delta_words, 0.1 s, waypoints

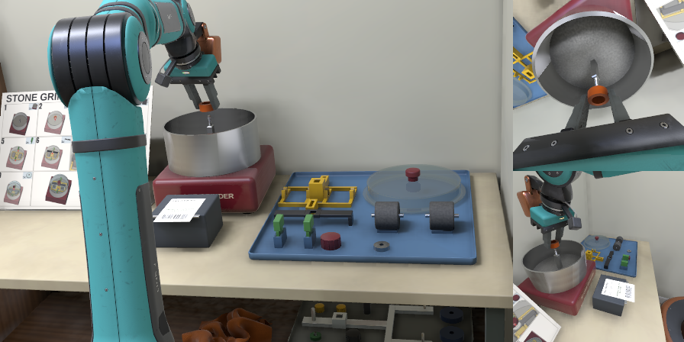R -155 376 1534, 18 91 38, -90 0 43, 35. Camera 1369, -4 34 94, 99 11 0

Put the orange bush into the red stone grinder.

R down 25 tipaway 0 close 35
